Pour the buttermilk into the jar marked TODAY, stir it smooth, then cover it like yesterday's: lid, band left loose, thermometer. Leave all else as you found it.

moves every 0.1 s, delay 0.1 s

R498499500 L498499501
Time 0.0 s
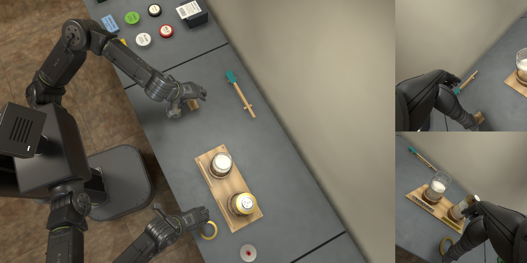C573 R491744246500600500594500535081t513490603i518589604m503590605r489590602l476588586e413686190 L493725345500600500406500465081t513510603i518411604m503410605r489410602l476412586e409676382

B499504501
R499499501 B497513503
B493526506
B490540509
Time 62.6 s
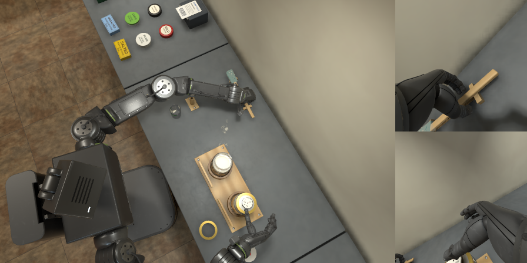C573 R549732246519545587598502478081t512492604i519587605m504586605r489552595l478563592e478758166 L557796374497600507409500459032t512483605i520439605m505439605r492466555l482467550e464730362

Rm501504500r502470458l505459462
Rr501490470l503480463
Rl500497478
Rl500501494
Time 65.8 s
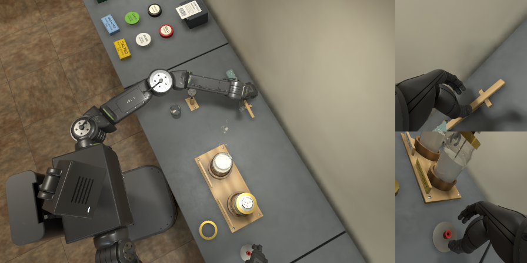C573 R549789206500600500556501583039t513514604i519566605m505566605r491534556l482533550e471751156 L557783374497600507409500459032t512483605i520439605m505439605r492466555l482467550e462723364

R498527500t500504500i500495500m500495500
R498524500t500499500i501500500m501500500
R499517500t500510499i500495500m500495499r500500499l500500499
R499508501t500501500i500498500m500498500r501500500l501500500
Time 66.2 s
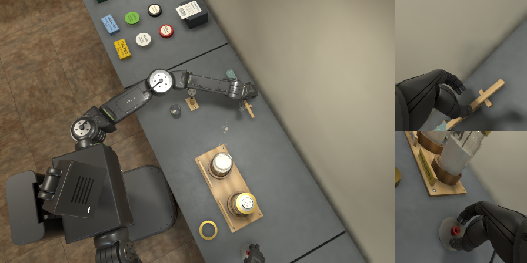C573 R549797206500600500556501583031t513519604i520562605m505562605r491534555l482533550e470754157 L557783374497600507409500459032t512483605i520439605m505439605r492466555l482467550e462723364

R499503501t500507499i500496499m500496499
Rt502520495i499489498m500489497r500500498l500500499
Rt500498500i500500501m500500501r499500500l500500501
Rt499494501i500503501m500503501
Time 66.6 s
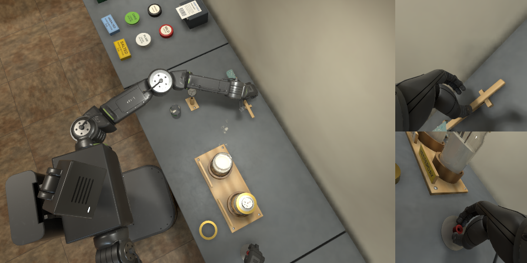C573 R549798206500600500556501583018t513526603i519557605m505557605r492534555l482533550e470755158 L557783374497600507409500459032t512483605i520439605m505439605r492466555l482467550e462723364

Rt499487503r500500501l500500501
Rt500499501i500497500m500497500
Rt500508500i500493500m500490500
Rt500507500i500490500m500490500
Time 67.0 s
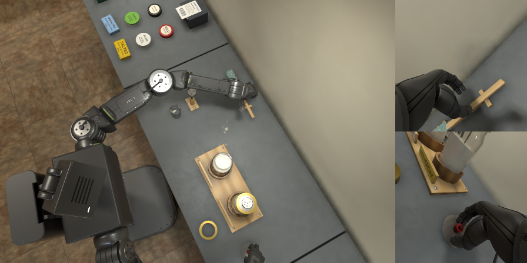C573 R549797206500600500556500583023t513521604i520557605m505556605r492534555l482533550e470755158 L557783374497600507409500459032t512483605i520439605m505439605r492466555l482467550e462723364

Rt500505500i500494500m500495500
Rt500504500i500496500m500497500
Rt501508498i500497499m500496499
Rt503524490i498489495m499489494r500500498l500500498
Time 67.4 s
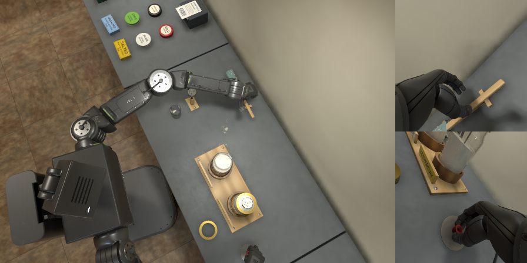C573 R549797206500600500556500583013t513525605i520551606m505551606r492534555l482533550e470755158 L557783374497600507409500459032t512483605i520439605m505439605r492466555l482467550e462723364

Rt505535481i497483492m499483490l501500498
Rt504532483r500500497
R499495500i497481492m500484491l501501498
R498490501t504530483i497479491r500500498l501500498
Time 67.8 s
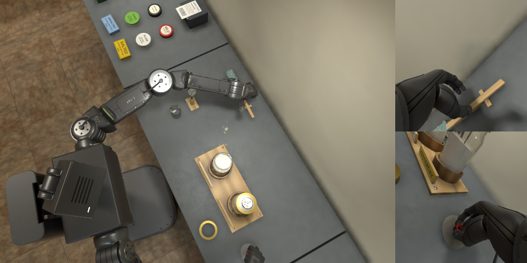C573 R549797206500600500556500583007t514530603i519552605m502548604r492534553l483533548e470755157 L557783374497600507409500459032t512483605i520439605m505439605r492466555l482467550e462723364

R498479503500499499500t502529485m502486493r500500498
R496466507500498498500t499524488i499481492m498492496r500500498l500500498
R494452515500497496500t498516494i497486495m498496498r500500498l500500498
R491441523500496494500t503503499i496489496m500504502r500500498
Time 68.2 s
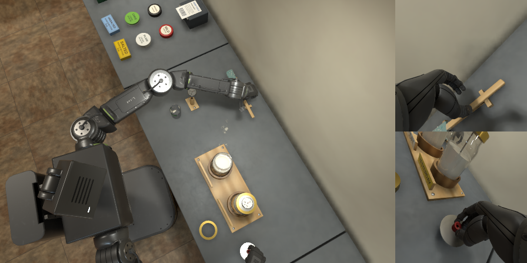C573 R549787208502600500555499584000t509534602i523553606m505540601r492534550l483533546e470751156 L557783374497600507409500459032t512483605i520439605m505439605r492466555l482467550e462723364

R488435531500495492500t505500501i496491497m500505503r500500498l500500498
R486432535500494491500t504499501i497491497m500506503r500501498e513480500
R486431537501494491500t503502500i498490497m500504502l500501499e517475502
R485432539501493492500t502506498i498490497m500500499e521471505
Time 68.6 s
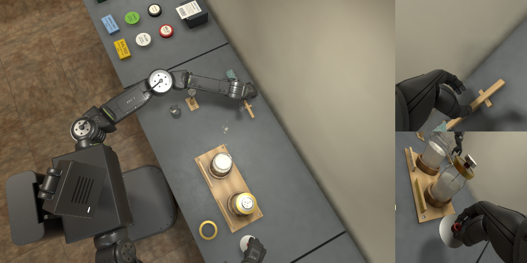C573 R545765220512599499549495587008t512528604i520552605m505545603r492534548l482533544e474744156 L557783374497600507409500459032t512483605i520439605m505439605r492466555l482467550e462723364

R485434541502493492500t502510497i498490497m500496498r499501499e523471509
R483438545502492493500t503513495i498490496m500495497l500501499e525472513
R482447552503491493500t504517494i498488496m500495497e527474518
R480457558503490494500r500501499e530478524
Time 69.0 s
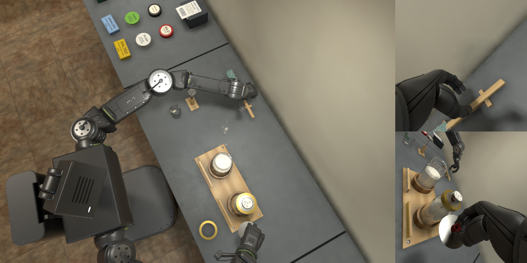C573 R541743235521598502540489591005t512529603i521552605m505541601r491535547l482535543e482734159 L557783374497600507409500459032t512483605i520439605m505439605r492466555l482467550e462723364

R478472565503489497500t504518493i497485494m500497499e532484530
R477484569503488499500t504516494i496483494m500499500e533487536
R476495573501487503500t504515495i496485495m500499501r500501500e535490543
R476503575500487506500t504512496i496486495m500501501e534488548
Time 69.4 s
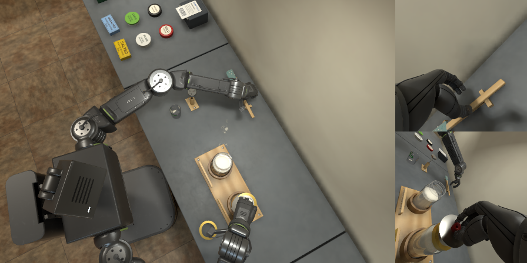C573 R534736258522597508527486595003t512530603i521553606m505539600r492536547l482535543e494729171 L557783374497600507409500459032t512483605i520439605m505439605r492466555l482467550e462723364

R476509576497487509500t504509497i497488496m500502502e534484556
R478512575495487511500t504505499i498489497m500504502e531483561
R479514569493488512500t503503499i499491497m500505502e525482562 Le502502499
R482515560493490511500t502502500i499492498m500504502r500500501l500500501e519488558
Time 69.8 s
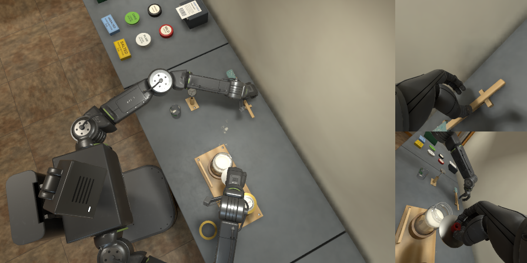C573 R526740283509599505514494599006t513528604i520553606m505542602r492536547l482535543e505723190 L557783374497600507409500459032t512483605i520439605m505439605r492466555l482467550e462723364

R486514544495493509500t501502499i499493498m500503501r500499502l500500502e512493545
R491512529497495506500t501504499m500501500
R495508514m501502501r500499502
Rt502508498i498493498m500500501
